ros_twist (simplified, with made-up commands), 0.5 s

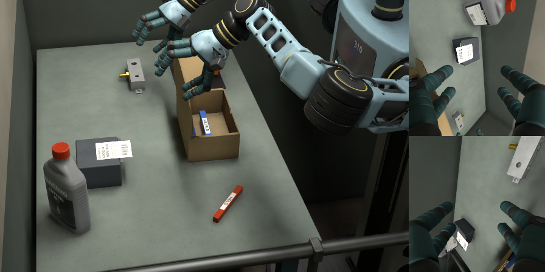R 536 -298 173, 70 9 -71, -69 -20 -70, 66, tips 19 -41 131, 19 41 131, -19 41 131, -19 -41 131. L 533 13 261, 73 -9 -68, 67 -12 73, 66, tips 19 41 131, 19 -41 131, -19 -41 131, -19 41 131. Base. Camera 761 1170 1001, -20 -77 -60, -97 23 2

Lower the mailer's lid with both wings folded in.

right_twist: {linear: {x: 0.000, y: 0.000, z: 0.000}, angular: {x: 0.00, y: 0.00, z: 0.00}}
right_gripper: {position: 0.066}
right_thumb: {thumb_x: 0.000, thumb_y: 0.000, thumb_z: 0.000}
right_index: {index_x: 0.000, index_y: 0.000, index_z: 0.000}
right_middle: {middle_x: 0.000, middle_y: 0.000, middle_z: 0.000}
right_ring: {ring_x: 0.000, ring_y: 0.000, ring_z: 0.000}
left_twist: {linear: {x: 0.039, y: 0.078, z: -0.146}, angular: {x: 0.09, y: 0.05, z: -0.30}}
left_gripper: {position: 0.067}
left_thumb: {thumb_x: 0.000, thumb_y: 0.000, thumb_z: 0.000}
left_index: {index_x: 0.000, index_y: 0.000, index_z: 0.000}
left_middle: {middle_x: 0.000, middle_y: 0.000, middle_z: 0.000}
left_ring: {ring_x: 0.000, ring_y: 0.000, ring_z: 0.000}
cmd_vel: {linear: {x: 0.000, y: 0.000}, angular: {z: 0.000}}
